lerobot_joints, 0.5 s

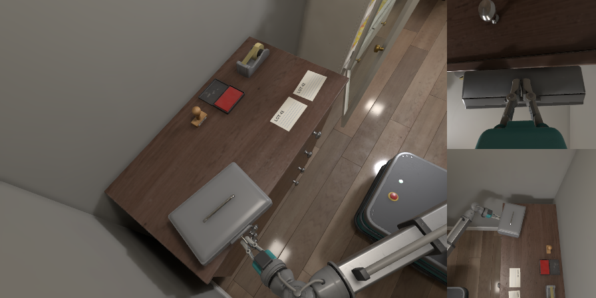R joints -62 190 182 -62 -76 -97, 619 715 29, 87 -19 -46, 22 98 0, 2. Torso joints 468. Camera 554 767 766, 35 -29 -89, -79 -60 -11
{"j1.pos": -62.0, "j2.pos": 189.5, "j3.pos": 182.4, "j4.pos": -61.8, "j5.pos": -76.2, "j6.pos": -97.0, "grip.pos": 3, "t1.pos": 468.4}

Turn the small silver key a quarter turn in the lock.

{"j1.pos": -62.0, "j2.pos": 189.6, "j3.pos": 182.7, "j4.pos": -61.9, "j5.pos": -76.4, "j6.pos": -55.4, "grip.pos": 0, "t1.pos": 468.4}
